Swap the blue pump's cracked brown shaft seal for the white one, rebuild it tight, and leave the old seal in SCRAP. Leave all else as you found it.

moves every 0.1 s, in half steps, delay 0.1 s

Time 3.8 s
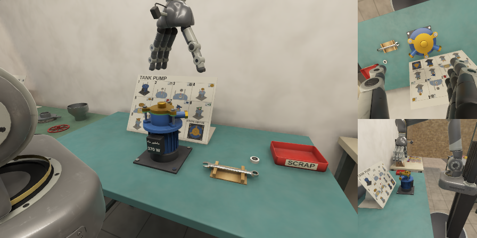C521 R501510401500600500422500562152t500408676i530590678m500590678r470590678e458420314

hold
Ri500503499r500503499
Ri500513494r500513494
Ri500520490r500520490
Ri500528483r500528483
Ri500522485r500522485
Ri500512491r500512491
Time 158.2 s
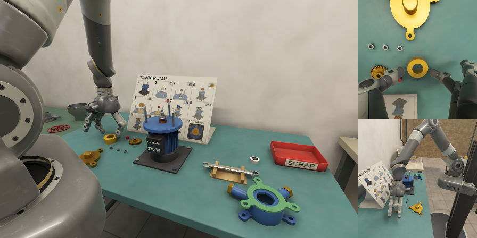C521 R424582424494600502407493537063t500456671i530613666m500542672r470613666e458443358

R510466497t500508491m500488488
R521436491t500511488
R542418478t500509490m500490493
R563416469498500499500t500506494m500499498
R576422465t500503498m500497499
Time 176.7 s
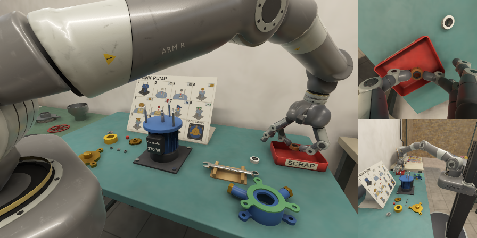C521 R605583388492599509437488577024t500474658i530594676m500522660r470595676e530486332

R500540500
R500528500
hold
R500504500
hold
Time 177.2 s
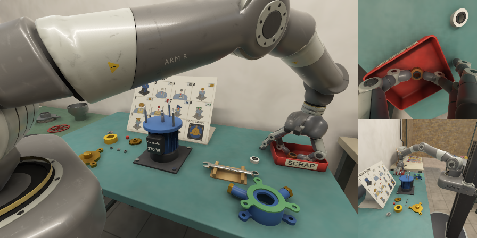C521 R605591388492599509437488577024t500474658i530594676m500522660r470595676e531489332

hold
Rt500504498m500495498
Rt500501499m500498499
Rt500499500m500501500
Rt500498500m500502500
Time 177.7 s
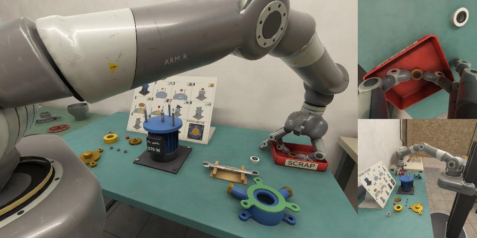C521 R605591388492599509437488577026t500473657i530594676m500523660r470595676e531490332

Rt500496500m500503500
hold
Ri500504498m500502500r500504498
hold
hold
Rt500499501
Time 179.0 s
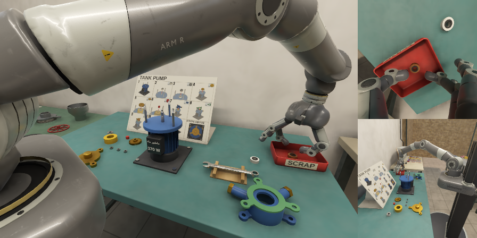C521 R600579388493599509437488577035t500468658i530603672m500527660r470604671e526474329

R402492490495502497500i500516489r500515490
R398506489494500498500i500513491r500509493
R399518488494500498500r500505496
R418528491i500503497
R450536494497500500500r500502499
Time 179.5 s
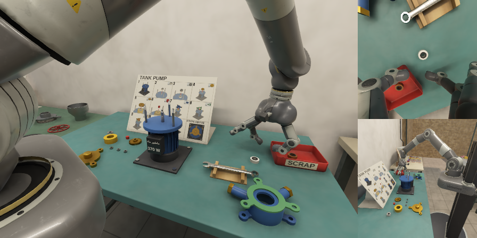C521 R576579385497600505437494578035t500470658i530624658m500528660r470623658e515456328

R481532496i500501499
Ri500505496
Ri500505496
Ri500502498r500501499
R500500500
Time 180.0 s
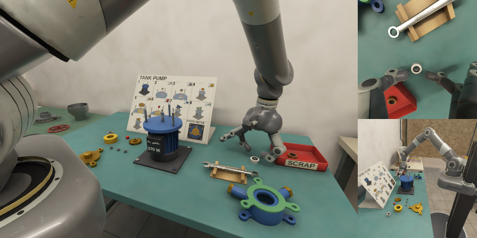C521 R569585384497600504437495578035t500470658i530625657m500528660r470624658e514455329

Ri500500499
Rr500502498
Ri500504496
hold
Ri500505496
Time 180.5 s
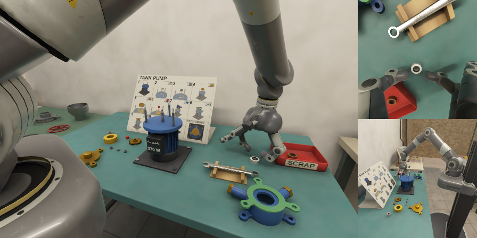C521 R569585384496600504437495578035t500470658i530621660m500528660r470623659e514455329

Ri500505496
R500506500i500503497
R500514500
R500522500
R500526500i500503497
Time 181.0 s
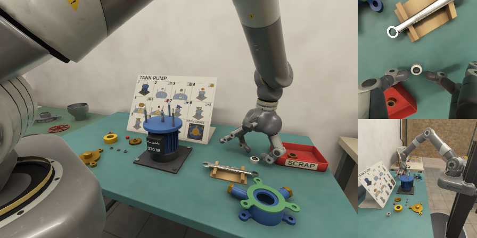C521 R569587384496600504437495578035t500470658i530622659m500528660r470623659e515456329

R500524500
R500518500
R498510499
hold
R500502500
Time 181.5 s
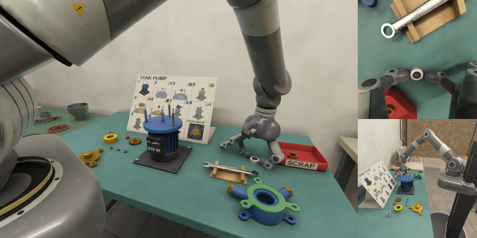C521 R569592384496600504437495578035t500470658i530622659m500528660r470623659e516458330

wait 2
Rt500505500i500503498m500495500r500502498
hold
Rm500495500
Rt500503500m500495500
Rt500499500m500498499r500502498
Rt500501499i500496504m500495498r500500499
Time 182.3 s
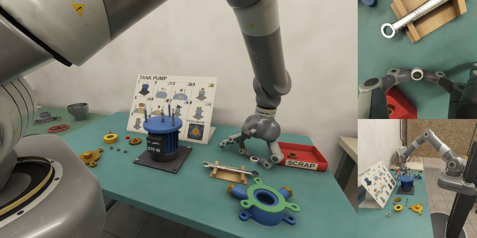C521 R569592384497600504437495578026t500474658i530624657m500523661r470622659e516458330

Rt500502498i500493506m500493496r500496504
Rt500503498i500493506r500493506
Rt500505498i500492506m500492497r500493506
Ri500492506r500493505
Ri500492506r500494504
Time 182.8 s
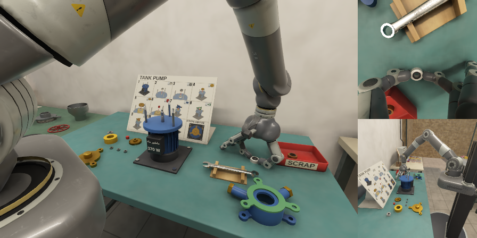C521 R569592384496600504437495578024t500473657i530616664m500521659r470614666e516459330

Rt500503499i500492505m500495498
Ri500492505
R501494498t500504499i500492505m500494498r500499500
R500480497i500492505m500493497
R493460500498498499500t500505498
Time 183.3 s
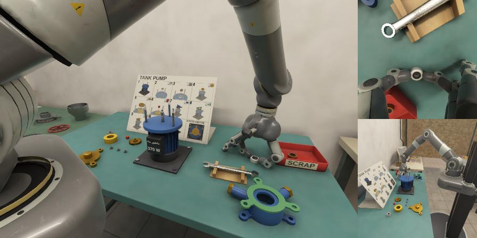C521 R569590384496600505437494578024t500474658i530603673m500521660r470604673e516457329

R481436503498494499500t500503499m500495498
R465420505498492499500t500502499i500500499m500497499r500507495
R448412508500490500500i500503498r500510494
R434410510500486500500i500502498m500496498
R427414510497484500500t500503499i500499500m500494498r500507495
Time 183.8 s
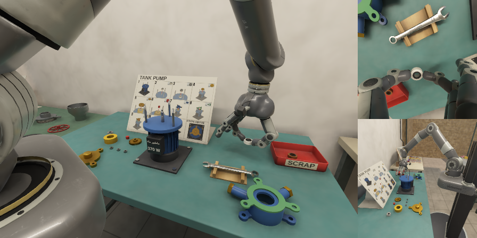C521 R558568385497600504431495572025t500473658i530602673m500522660r470607671e503442325

R420420510499484502500i500496502m500494497r500503498
R417426510499484502500t500504499i500495502m500493497r500501499
R414428511499482502500t500505498i500495502m500492496r500501499
R412432511499482502500m500493497
R407434511499482502500i500498501m500492497
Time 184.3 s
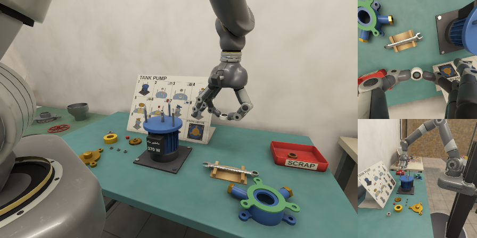C521 R537550388497600504421496561024t500474658i530596675m500521660r470605672e488431319

R406438512499482502500t500505498
R403444513499482502500
R400448513497482500500
R396456513497484500500
R392468515499486502500
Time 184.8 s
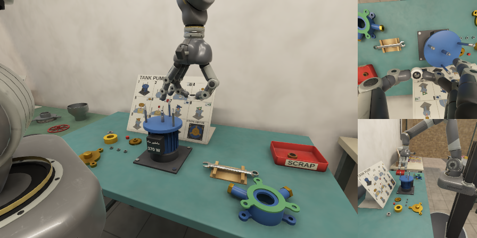C521 R510534391498600502411497546024t500474658i530595676m500521660r470603673e470422313

R400492513499486502500
R412526511499488502500
R437546510500492503500m500493497r500504497
R472552505500496503500t500504499m500494498
R494538501t500505498m500493497r500505497
